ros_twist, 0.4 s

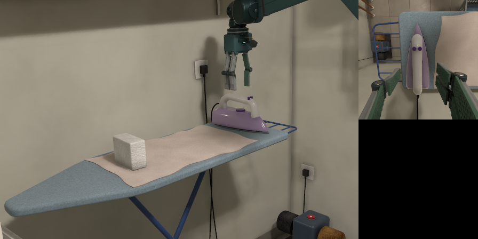R 483 -1016 1078, 0 0 -100, 73 69 0, 90. Camera 576 833 1417, 9 -96 -26, -100 -8 -5

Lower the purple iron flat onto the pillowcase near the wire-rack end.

twist: {linear: {x: 0.003, y: -0.004, z: -0.060}, angular: {x: 0.00, y: 0.00, z: 0.02}}
gripper: {position: 0.090}
